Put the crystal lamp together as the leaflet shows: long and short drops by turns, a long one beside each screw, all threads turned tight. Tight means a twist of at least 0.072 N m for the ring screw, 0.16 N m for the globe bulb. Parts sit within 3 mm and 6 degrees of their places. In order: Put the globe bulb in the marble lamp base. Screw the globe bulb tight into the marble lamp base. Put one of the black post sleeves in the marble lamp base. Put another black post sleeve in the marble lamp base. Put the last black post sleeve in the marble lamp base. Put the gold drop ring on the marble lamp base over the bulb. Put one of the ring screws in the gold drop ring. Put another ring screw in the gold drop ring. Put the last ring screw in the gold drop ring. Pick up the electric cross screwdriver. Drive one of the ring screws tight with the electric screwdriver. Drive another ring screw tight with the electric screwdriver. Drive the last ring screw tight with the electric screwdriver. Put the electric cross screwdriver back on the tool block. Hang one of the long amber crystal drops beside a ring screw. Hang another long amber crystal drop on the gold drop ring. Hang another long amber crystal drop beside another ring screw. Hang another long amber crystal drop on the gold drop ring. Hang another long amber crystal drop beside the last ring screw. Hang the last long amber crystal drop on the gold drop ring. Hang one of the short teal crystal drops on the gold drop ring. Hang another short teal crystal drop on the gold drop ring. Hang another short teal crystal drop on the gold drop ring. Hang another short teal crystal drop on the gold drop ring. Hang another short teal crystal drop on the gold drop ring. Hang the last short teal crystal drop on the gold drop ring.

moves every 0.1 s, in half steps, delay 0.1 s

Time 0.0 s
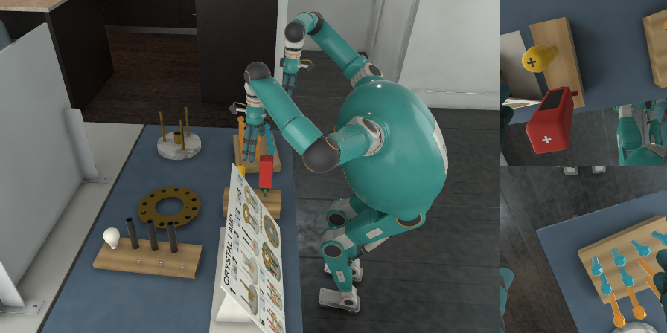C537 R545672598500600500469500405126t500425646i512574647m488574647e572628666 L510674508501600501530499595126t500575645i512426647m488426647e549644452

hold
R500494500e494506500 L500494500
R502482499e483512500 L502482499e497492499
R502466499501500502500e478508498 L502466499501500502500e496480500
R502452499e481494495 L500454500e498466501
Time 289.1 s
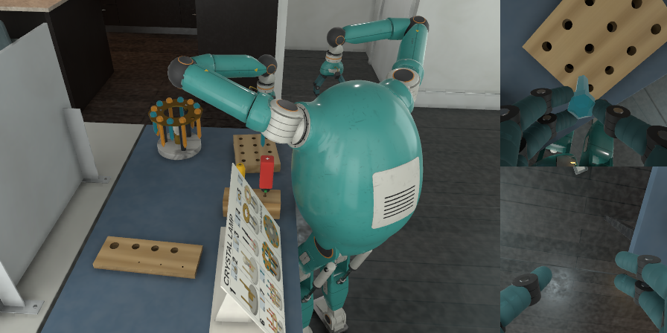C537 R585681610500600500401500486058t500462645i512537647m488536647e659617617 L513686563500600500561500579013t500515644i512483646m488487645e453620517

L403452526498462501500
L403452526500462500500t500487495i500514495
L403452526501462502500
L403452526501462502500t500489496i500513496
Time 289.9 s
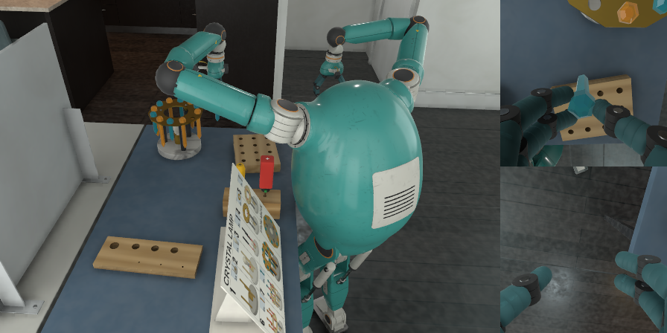C537 R585681610500600500401500486058t500462645i512537647m488536647e659617617 L470664574501600500507500600013t500515645i512483646m488487646e451616504

L406470525501464502500t500485494i500515494
L432504519501472502500t500486494m500508497
L460536512501484502500
L483534505499494503500t500489496i500512496m500506498
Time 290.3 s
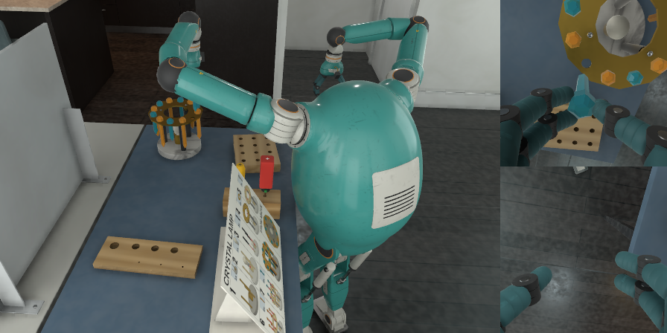C537 R585681610500600500401500486058t500462645i512537647m488536647e659617617 L453662579501600500483500599013t500515645i512483646m488488646e451617506

Lt500491497i500510497m500504499
L500500500501500502500
Li500510496m500504498
L500504500t500492497m500503498
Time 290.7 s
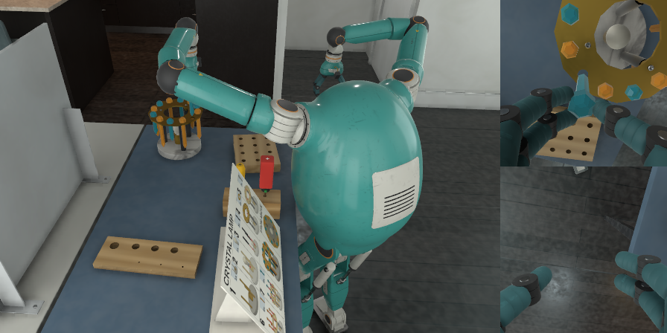C537 R586681610500600500401500486058t500462645i512537647m488536647e659617617 L451665579500600500481500598014t500516645i512483647m488487646e451618506

L500524500501500497500
L497546499500500496500m500503499
L497572499m500504499
L500586500t500491496i500511496
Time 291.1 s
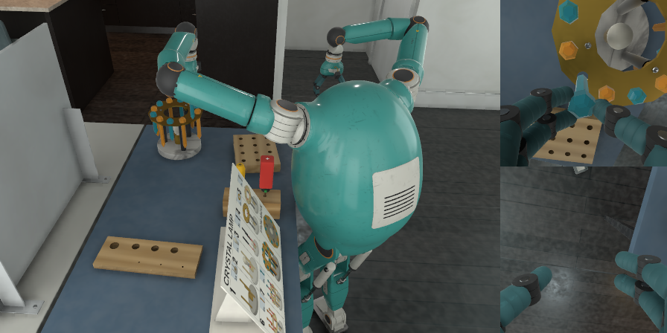C537 R586681610500600500401500486058t500462645i512537647m488536647e659617617 L451672579502600500481500598014t500516645i512483646m488487646e449621505

L502578499
L500556500t500489496i500512496m500506498e497514497
L500530500t500491496i500511496m500505498e500502500
Lt500490496i500512496
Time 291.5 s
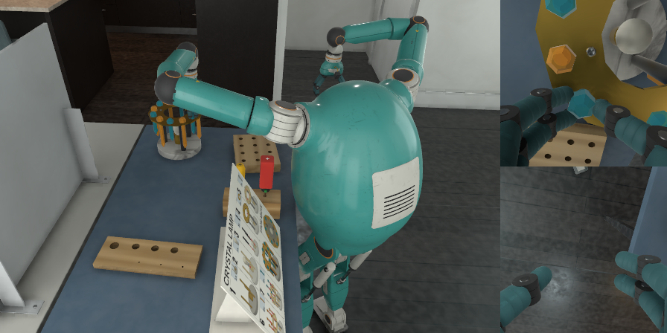C537 R585681610500600500401500486058t500462645i512537647m488536647e659617617 L451687579502600500481501598014t500516645i512483646m488487646e449625505

hold
Lt500488495i500513495m500506498
Lt500490496i500511496m500505498
Lt500497499i500504499m500502499
L500496500t500501500i500499500m500499500
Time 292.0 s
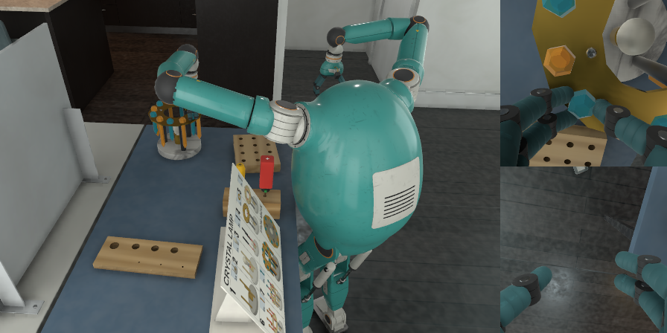C537 R586681610500600500401500486058t500462645i512537647m488536647e659617617 L451687579501600500481500598014t500516645i512483646m488487646e449625505

L500468500t500502500i500498500m500498500
L500436500t500503500i500497500m500496500
L500416500t500504500i500496500m500495500
L500412500t500506500i500495500m500492500
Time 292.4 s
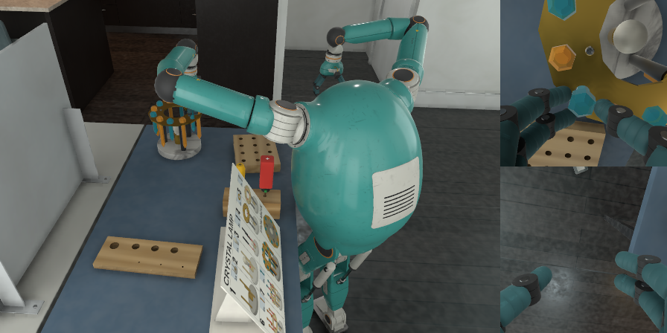C537 R585681610500600500401500486058t500462645i512537647m488536647e659617617 L451678579502600500481500598019t500519645i512480646m488484646e449621505

L500424500t500505500m500493501
L501442502t500504500m500494501
L500468500
hold
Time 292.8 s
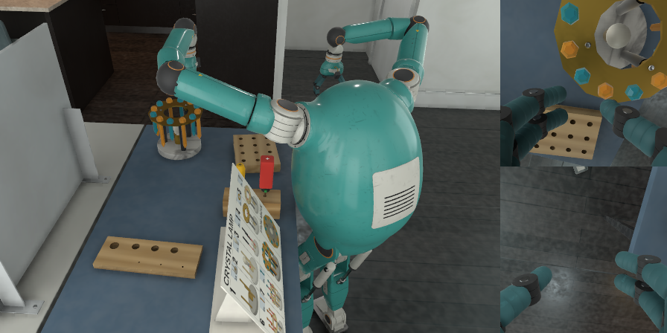C537 R586681610500600500401500486058t500462645i512537647m488536647e659617617 L451663579502600500482500598031t500525645i512476646m488477646e451617506

hold
hold
hold
hold
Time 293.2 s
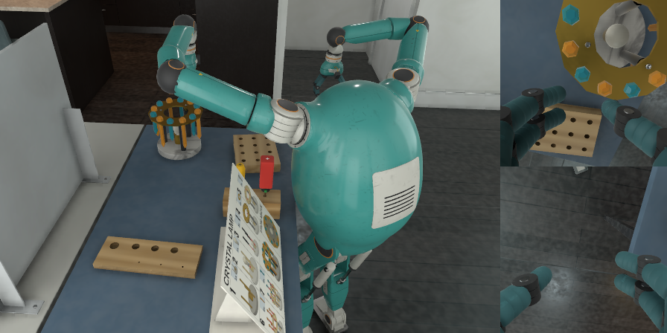C537 R585681610500600500401500486058t500462645i512537647m488536647e659617617 L451663579502600500482500598032t500525645i512476646m488476647e451617506

hold
hold
hold
hold
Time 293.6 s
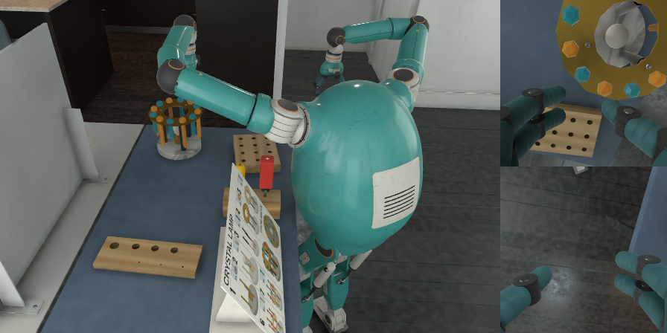C537 R585681610500600500401500486058t500462645i512537647m488536647e659617617 L451663579502600500482500598032t500525645i512476646m488476647e451617506

done
